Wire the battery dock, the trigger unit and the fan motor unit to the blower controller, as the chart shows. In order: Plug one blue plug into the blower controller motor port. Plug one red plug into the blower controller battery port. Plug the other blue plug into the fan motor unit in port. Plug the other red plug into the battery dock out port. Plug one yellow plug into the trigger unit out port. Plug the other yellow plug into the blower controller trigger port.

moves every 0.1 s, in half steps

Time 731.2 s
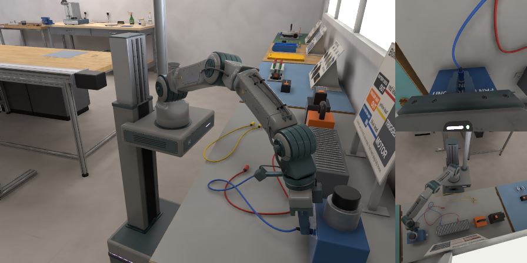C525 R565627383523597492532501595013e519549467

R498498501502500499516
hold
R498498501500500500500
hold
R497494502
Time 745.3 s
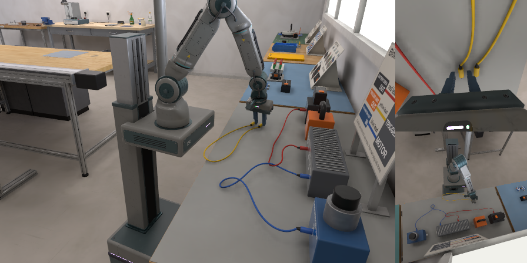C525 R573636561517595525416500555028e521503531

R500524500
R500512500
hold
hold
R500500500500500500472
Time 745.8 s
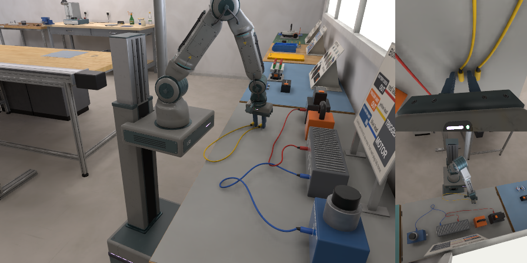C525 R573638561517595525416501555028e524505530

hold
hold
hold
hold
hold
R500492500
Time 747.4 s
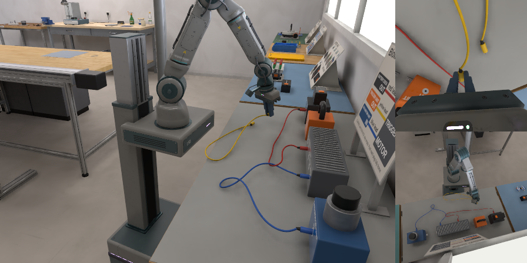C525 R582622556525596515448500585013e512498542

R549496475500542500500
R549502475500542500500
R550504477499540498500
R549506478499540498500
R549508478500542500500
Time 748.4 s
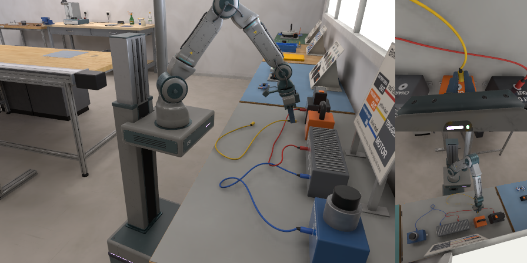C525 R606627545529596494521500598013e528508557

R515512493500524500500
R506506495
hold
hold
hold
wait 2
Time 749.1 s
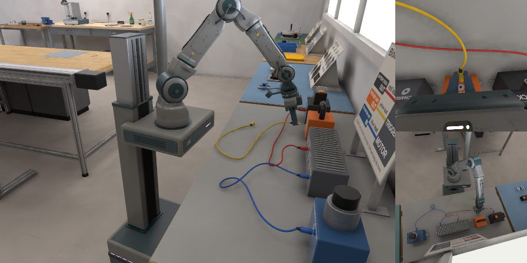C525 R608628544528596491531500595013e530510561

R506500495e504504505
R513500490501502502500
R516500488
R515500486
R513498490
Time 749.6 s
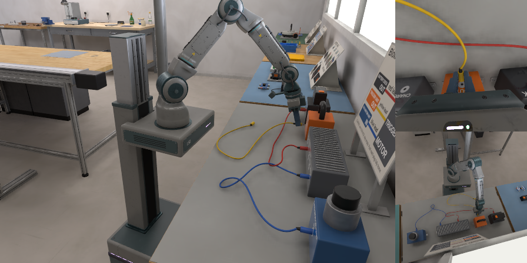C525 R611628542527596491532500595013e532512560

R512500493
R512500496
R514500495
R514500495
R518500494
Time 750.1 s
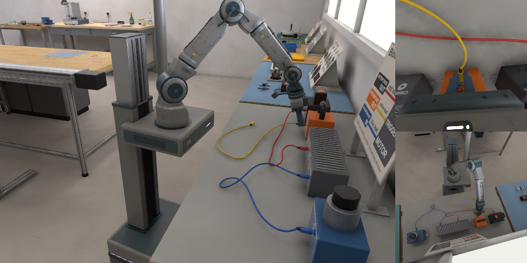C525 R614628541527596491532500595013e534513560

R520500493
R524500492
R524500492
R521500491
R520500493
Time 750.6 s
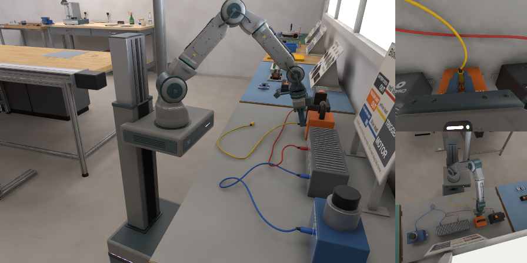C525 R615628540525596492532500595013e536514559

hold
hold
R512502496
R506502498
R500502500
R496500501
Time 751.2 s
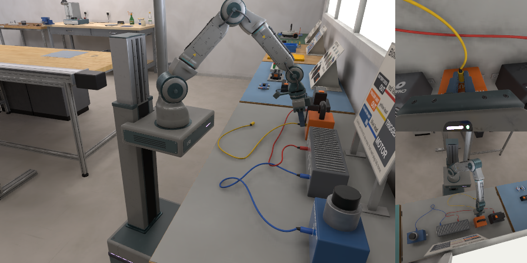C525 R615628540527596491532500595013e535514559

hold
hold
R496500498501500502515
R496500501
hold
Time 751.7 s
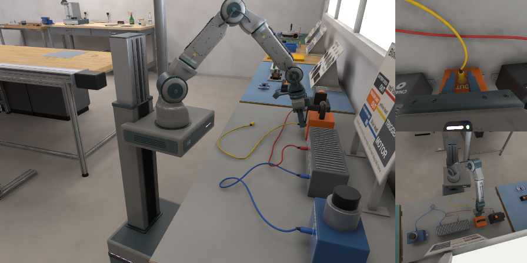C525 R615628540527596492532499595028e535513559

hold
hold
R491496502
R482490503
R467484510499496498500
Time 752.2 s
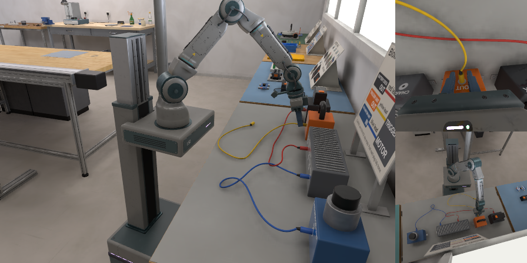C525 R613627541527596492532499595028e533512559

R459482516499488498500
R451482522498476501500
R449484522498466501500
R447488523500460500500
R447492526500458500500
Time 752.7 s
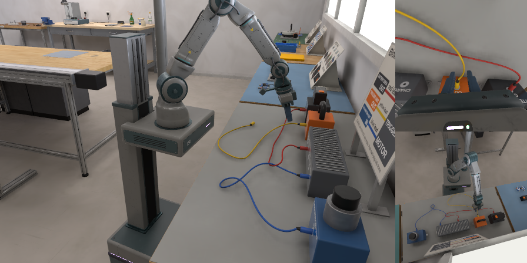C525 R600623547529596498507500600028e523504555

R447494526500458500500
R446498529500458500500
R446502529501458502500
R446504529501458502500
R448506527500458500500
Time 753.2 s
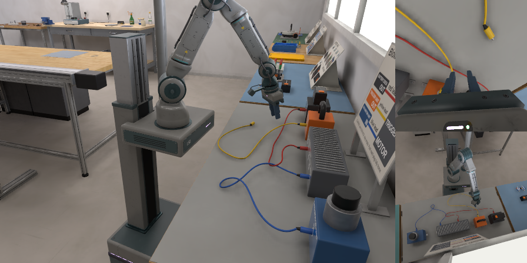C525 R588623553528596508474500597028e515499547

R446508529500458500500
R449512529500458500500
R449514529500458500500
R449516529500458500500
R449516529500460500500
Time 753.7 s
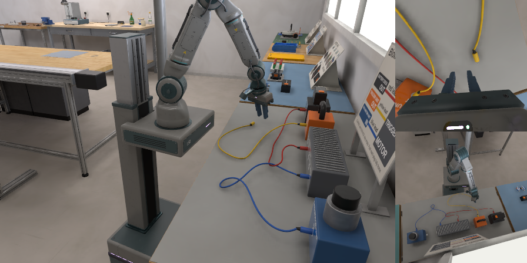C525 R574626561524595518438500579028e511498540

R454518528500460503500
R458516525500460503500
R469512519500466500500
R479508511502476499500
R489504506500488500500
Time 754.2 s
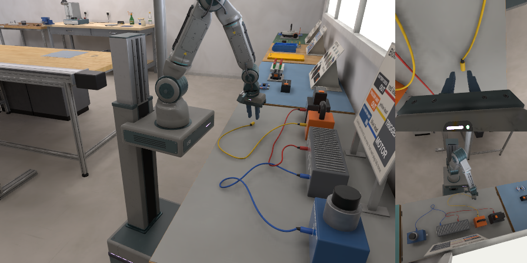C525 R566629565518596524420500560028e512498535

hold
hold
hold
hold
R497520502502500499500
R494538502504502499500
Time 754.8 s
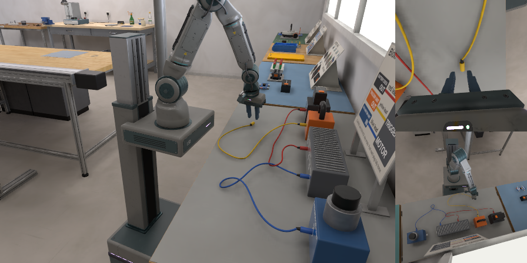C525 R565630566518596524419500558028e513499535

R496548501504502499500
R497540500
R497526502
hold
hold
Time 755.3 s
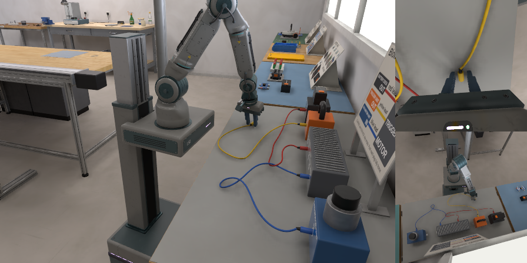C525 R565638566518595526419499559028e521503530

R500502497500500500472
hold
hold
R502502499
hold
hold
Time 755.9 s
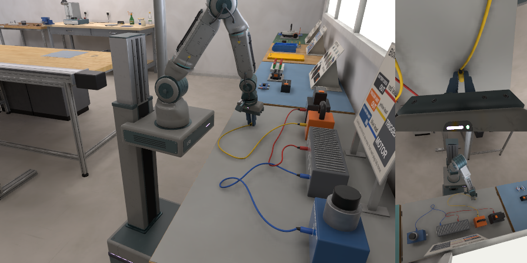C525 R565638566518595526419499559013e521503530

R500482497
R502458493500504500500
R503426480500514497500e418456525
R506408465502524499500
R507400444502530499500
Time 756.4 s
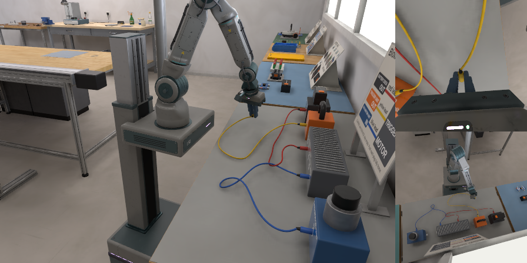C525 R566624561522595524426500568013e507496534

R509404430500534500500
R509414417500536500500
R512420410500536500500
R513428402500534500500
R513436396500534500500
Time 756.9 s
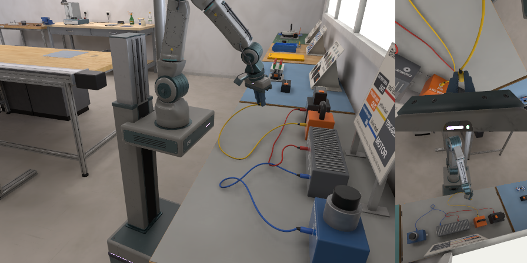C525 R568603539528595517450500587013e486491540

R514450391500534500500
R518464385500534500500
R518484383500536500500
R520504381498536501500
R519528384498536501500
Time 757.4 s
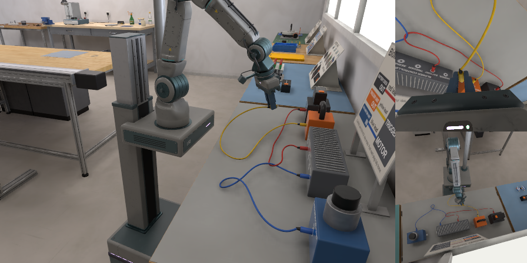C525 R573598511531595508478499598013e487491536

R521548390499534498500
R520564399499534498500
R520572404499534498500
R522578410500536500500
R527580414499536498500
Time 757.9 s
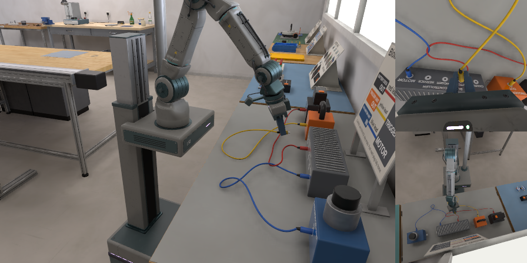C525 R579615486532595498508499600013e503497521

R531576426499534498500
R532568440497532500500
R531552461497528500500
R525536480499520498500
R515516493499510498500
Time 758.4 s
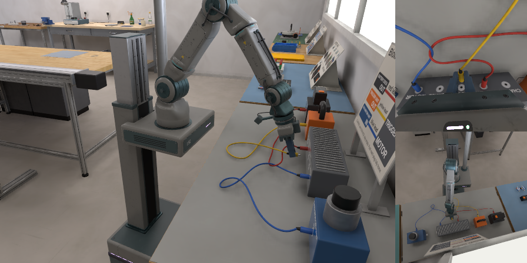C525 R586629475531594490531500595013e518506513

R506504498500504500500
hold
R498500501
hold
hold
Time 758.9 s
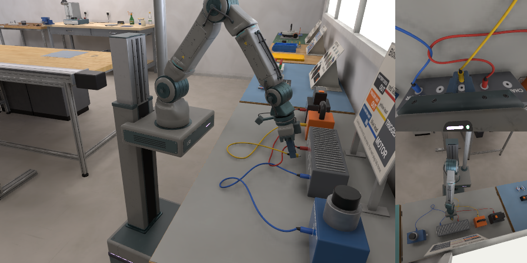C525 R586629475531594490532500595013e519507514

R500500500
R502500499
R506500495
R514498492
R518498491
R517498492501498502500
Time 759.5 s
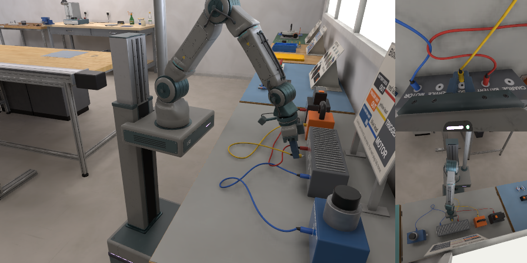C525 R588628474531595490532500595013e521508513

R512500493
R512500493500500500500
R514500495
R515498496
R515500496
